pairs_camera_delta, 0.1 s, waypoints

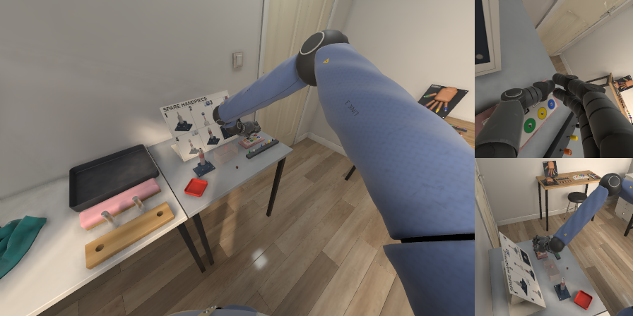R 108 -177 1016, 49 -8 87, 75 -47 -47, 0, tips 0 -8 176, 15 6 177, -15 9 178. Base. Camera 598, 0 -75 -66

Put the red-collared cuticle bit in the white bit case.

position x=+0 y=+3 z=+2 rotation rx=+0.8 ry=+0.0 rz=+0.0 thumb thumb_x=+0 thumb_y=+2 thumb_z=-1 index index_x=+0 index_y=+0 index_z=+0 middle middle_x=+0 middle_y=-5 middle_z=-2 | base forward=+0 left=+0 turn_left=+0.0
